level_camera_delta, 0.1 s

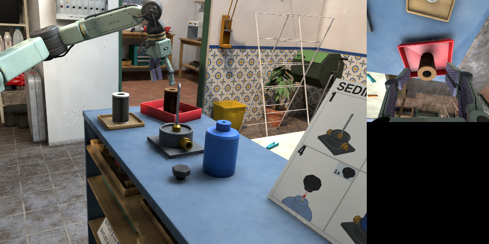R -57 225 1161, 19 97 17, -64 0 77, 80. Base. Camera 371, 2 32 95, 100 -7 0

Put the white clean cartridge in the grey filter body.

R455497469499499500501 B500500500
